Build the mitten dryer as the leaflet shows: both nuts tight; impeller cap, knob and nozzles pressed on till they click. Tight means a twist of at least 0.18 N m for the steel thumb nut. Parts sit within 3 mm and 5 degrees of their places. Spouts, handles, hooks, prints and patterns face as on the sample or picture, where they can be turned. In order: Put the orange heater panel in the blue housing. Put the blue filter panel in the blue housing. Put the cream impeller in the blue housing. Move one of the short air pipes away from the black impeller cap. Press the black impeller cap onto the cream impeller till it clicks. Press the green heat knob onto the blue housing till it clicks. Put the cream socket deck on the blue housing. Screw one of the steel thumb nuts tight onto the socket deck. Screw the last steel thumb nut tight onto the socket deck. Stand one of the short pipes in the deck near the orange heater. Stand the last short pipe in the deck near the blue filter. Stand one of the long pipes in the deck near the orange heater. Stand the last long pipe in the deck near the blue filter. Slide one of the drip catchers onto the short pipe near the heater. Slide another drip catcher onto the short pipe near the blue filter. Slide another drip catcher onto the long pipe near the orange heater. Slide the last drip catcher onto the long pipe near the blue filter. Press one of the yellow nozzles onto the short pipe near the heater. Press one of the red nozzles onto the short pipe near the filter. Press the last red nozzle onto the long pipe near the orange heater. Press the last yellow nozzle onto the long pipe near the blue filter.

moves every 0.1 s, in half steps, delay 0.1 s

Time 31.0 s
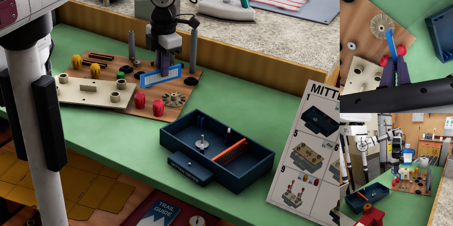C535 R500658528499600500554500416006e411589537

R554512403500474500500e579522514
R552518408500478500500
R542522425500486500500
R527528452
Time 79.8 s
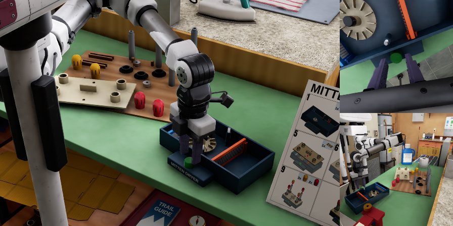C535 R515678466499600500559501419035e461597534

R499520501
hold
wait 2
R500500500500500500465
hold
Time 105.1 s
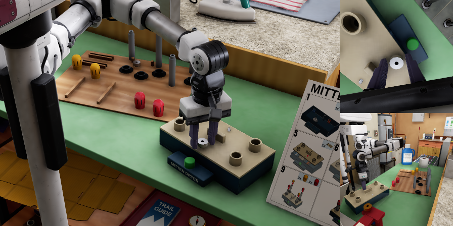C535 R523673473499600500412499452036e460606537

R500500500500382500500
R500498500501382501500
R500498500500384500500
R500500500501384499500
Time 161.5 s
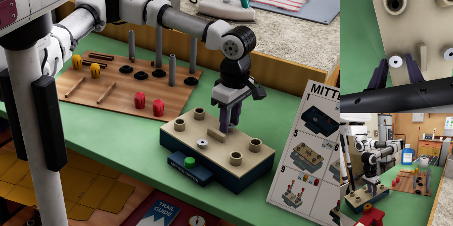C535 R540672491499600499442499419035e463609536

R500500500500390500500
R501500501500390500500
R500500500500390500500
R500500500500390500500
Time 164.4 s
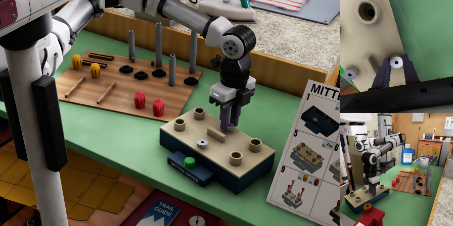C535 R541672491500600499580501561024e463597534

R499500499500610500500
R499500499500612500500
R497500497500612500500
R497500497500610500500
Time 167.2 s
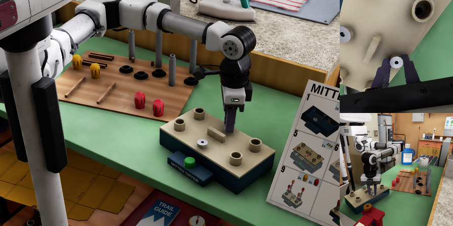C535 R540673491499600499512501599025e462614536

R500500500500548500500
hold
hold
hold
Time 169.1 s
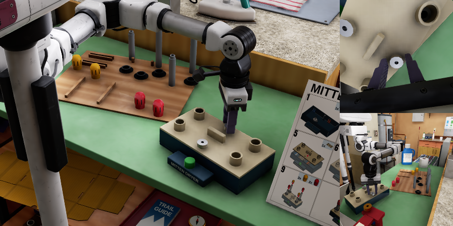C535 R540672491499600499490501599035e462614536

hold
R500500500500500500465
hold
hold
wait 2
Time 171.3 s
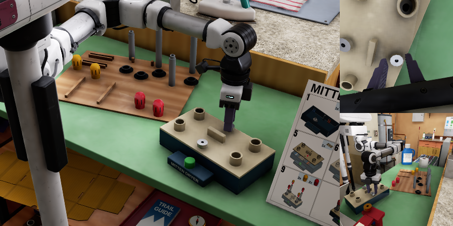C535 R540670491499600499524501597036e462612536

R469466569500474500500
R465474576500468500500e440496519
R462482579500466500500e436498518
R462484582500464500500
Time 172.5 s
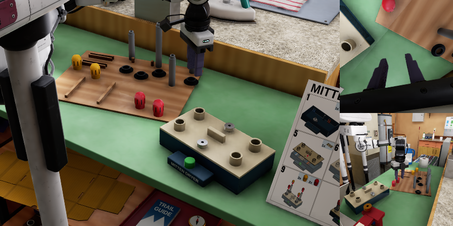C535 R519657537500600499458501591036e429607543

R462490582500464500500
R462492582500464500500
R461498583500468500500
R464504577501474501500
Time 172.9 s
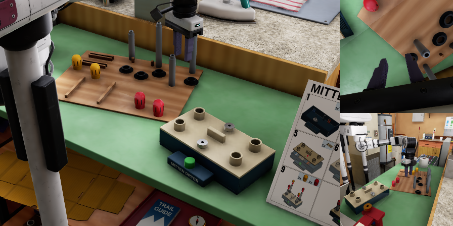C535 R511655554501600499435501576036e422606543

R472512558501484501500
R484518536
R493514517500498500500
hold
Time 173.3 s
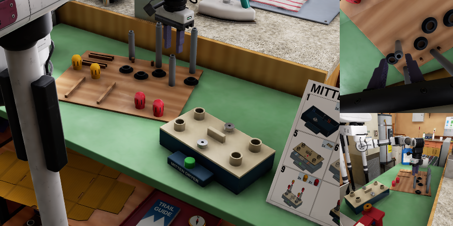C535 R506657566500600499426501567036e419607542

hold
hold
hold
R500518500
R500538500
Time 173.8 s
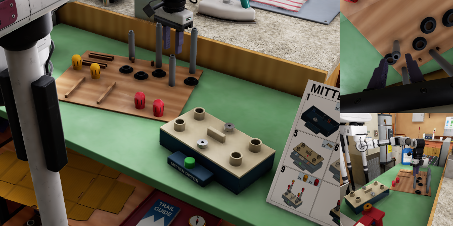C535 R505657567500600499426501567036e419607542

R500558500
R500568500
R501564499
R501550499
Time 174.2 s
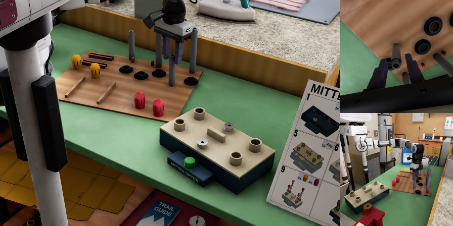C535 R505668567500600499426501567036e419612543

R500528500
hold
hold
hold
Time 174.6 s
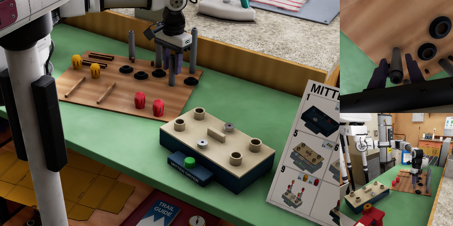C535 R505675567500600499426501567036e419616543

hold
R500500500500500500465
hold
hold
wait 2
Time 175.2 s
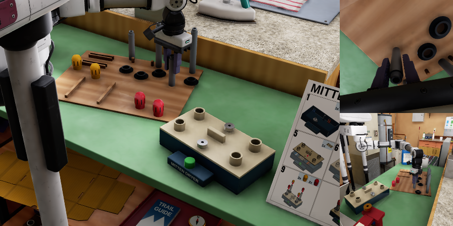C535 R505675567500600499426501567020e418616543

hold
R500498500
R500486500
R501468499
R502444494
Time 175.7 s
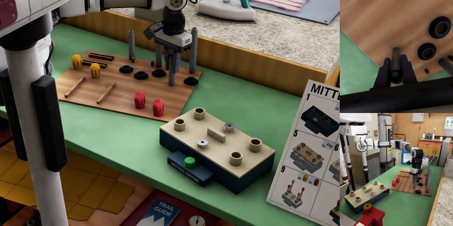C535 R505674567500600499426501567020e418615543

R505428483
R513424458
R523432432
R532450413
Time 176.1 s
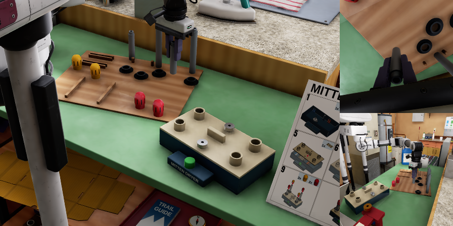C535 R507661563500600499426501567020e419608543

R535466403
R535480397
R535488397
R535492397
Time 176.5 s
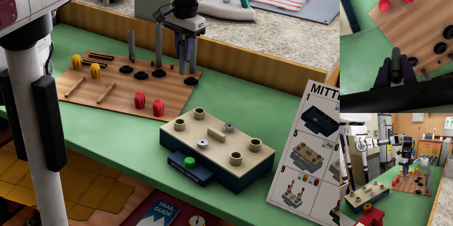C535 R513653544500600499426500567020e423603542

R535492397
R535492397
R535492394
R533492396
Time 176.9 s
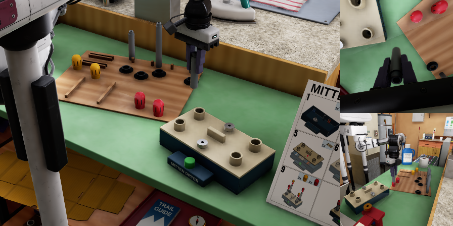C535 R520651522500600499426500567020e432600542

R535492397
R535492397
R536492396
R536494396
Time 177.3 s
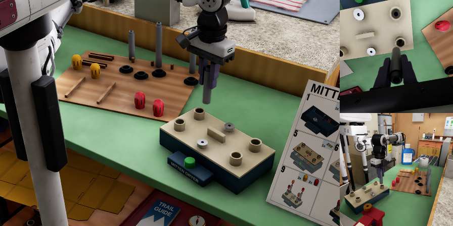C535 R527649501499600499426500567020e446597539

R535494397
R533494396
R533496399
R534502402
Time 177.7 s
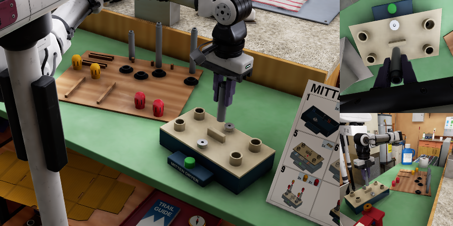C535 R534648479499600500426500567020e462594533

R530510409
R521516434
R513520461
R506514484
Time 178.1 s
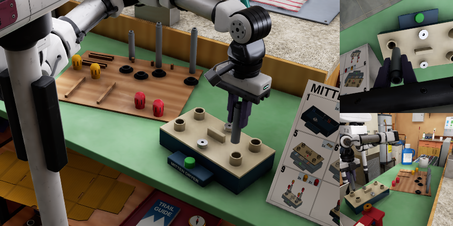C535 R540650461499600500426499567020e476594525

hold
hold
hold
R499512501
R499526501
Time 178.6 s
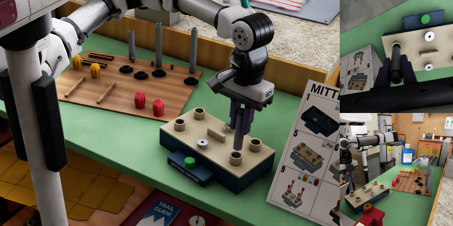C535 R541652459499600499426500567020e478594524

R500530500
R500530500
R500534500
R500538500
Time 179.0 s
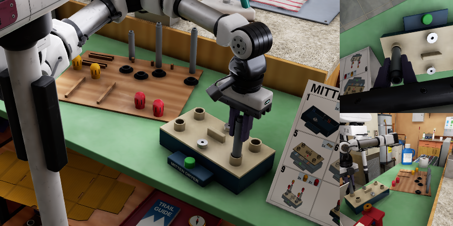C535 R541657459499600499426500567020e479597524

R500536500
R500528500
R500518500
R501516501
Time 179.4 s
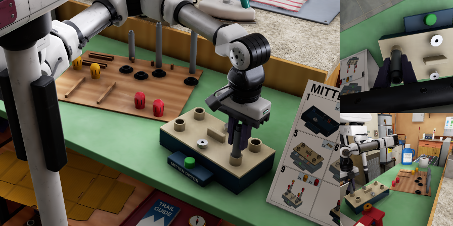C535 R541662459499600500426500567020e479599525

R501510501
R501502501
hold
hold
R500502500500500500515
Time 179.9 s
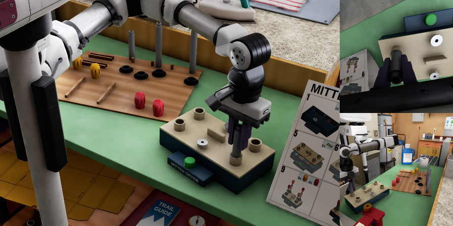C535 R541662459499600499426500567020e479600525

hold
hold
hold
hold
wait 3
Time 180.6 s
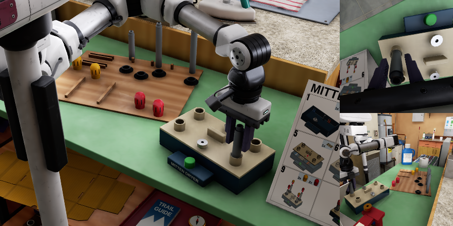C535 R541663459499600499426500567035e479600525

R500496500
R501484501
R501466501
R500438500
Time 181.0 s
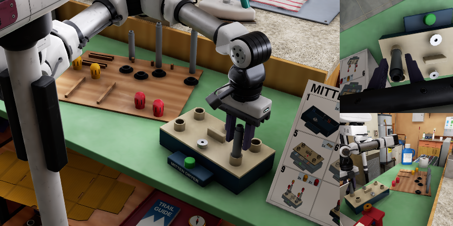C535 R541660459499600499426500567035e479599524

R498420506
R486426533500498500500
R471446566500496500500
R459470589500494500500
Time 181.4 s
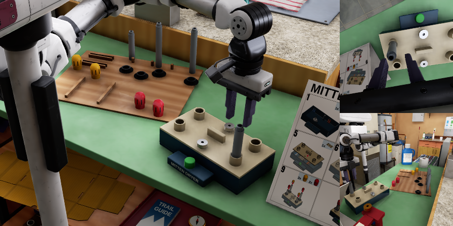C535 R539646463499600499425500566035e476593525

R452490599500492500500
R451502604500490500500
R453506605500488500500
R453506605501488501500
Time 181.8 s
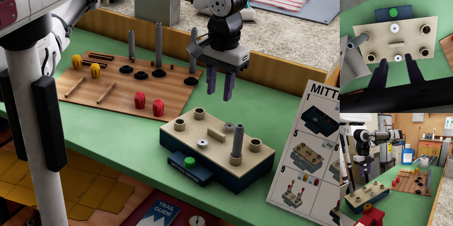C535 R530644484500600499421500562035e458593534

R453508605501488501500
R451508604500488500500
R451508604500490500500
R451506604501490501500
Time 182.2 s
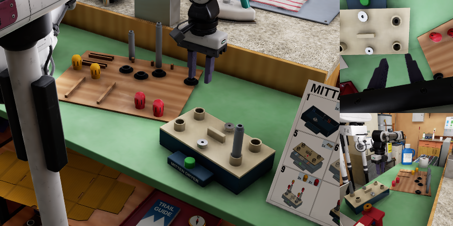C535 R520645506500600499416501555035e439596540

R453508605501488501500
R453508605500488500500
R451508604500488500500
R451508604501488499500
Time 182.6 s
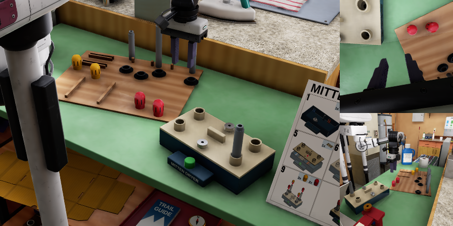C535 R510647527500600499412501548035e423599541

R452508602503488500500
R452508602501490501500
R451506604501490501500
R451508604500488500500
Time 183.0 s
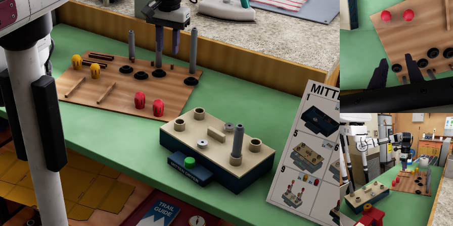C535 R500648549500600499409501541035e412601541

R451508604500488500500
R453508605500488500500
R451508604501488501500
R452508602503488500500
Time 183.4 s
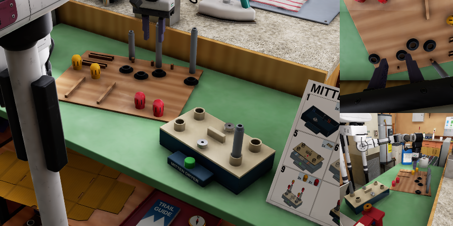C535 R490650570501600498405501533035e406603540

R452508602503490500500
R451508604500490500500
R452510602500490500500
R455516599501490501500
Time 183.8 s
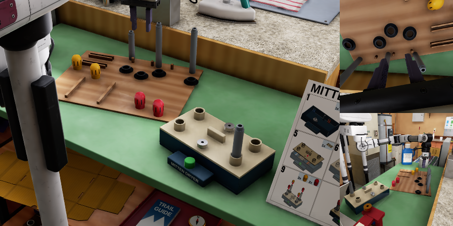C535 R480651592501600498403502525035e406605540

R457522590
R470526567501496501500
R483526541
R495518517
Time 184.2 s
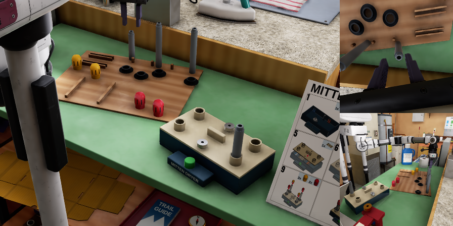C535 R472656608501600499402501521035e412607542

hold
hold
hold
R500510500
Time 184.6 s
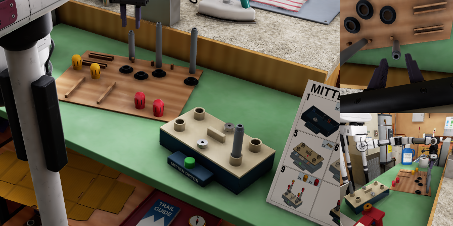C535 R472657610501600499402501521035e413608542

R500524500
R500540500
R500550500
R499556499
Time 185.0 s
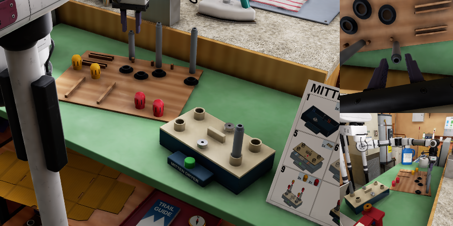C535 R472663610501600499402501521035e413610542

R501556499
R501546499
R500532500
R500516500
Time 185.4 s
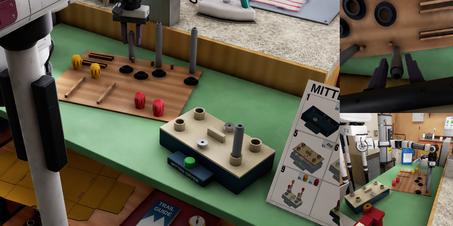C535 R472673610501600499402501521035e412616542

hold
hold
R500500500
R500500500500500500465
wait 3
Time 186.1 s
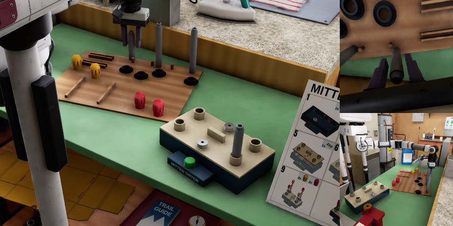C535 R472675610501600499402501521035e412617542

hold
hold
R500498500
R500484500
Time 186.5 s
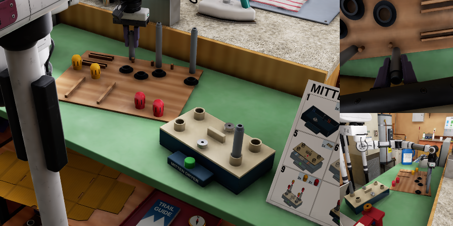C535 R472675610501600499402501521020e412617542

R500468497
R506454478
R516450455e474482493
R525454426
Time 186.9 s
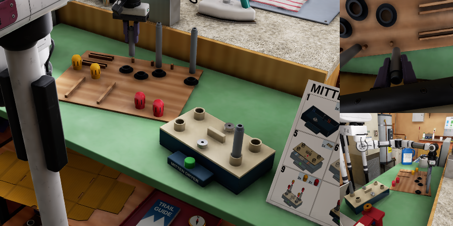C535 R472669608501600499402501521020e411614542

R531464407499500499500
R535474397
R535480394
R533484393
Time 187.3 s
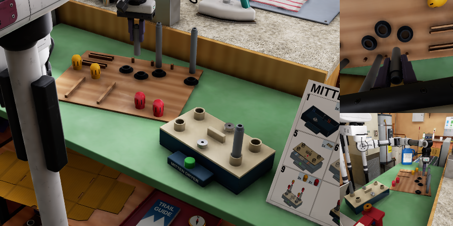C535 R478661590501600500402501521020e403611540

R534484392
R536484393
R536484393
R536484393
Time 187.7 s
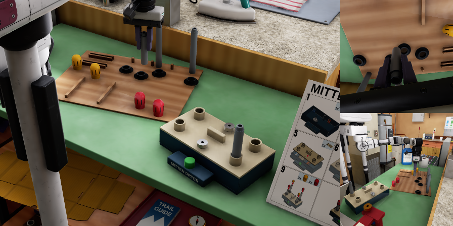C535 R485658568500600500402500521020e400608539

R536484393
R536484393
R536484393
R536484393500500500500
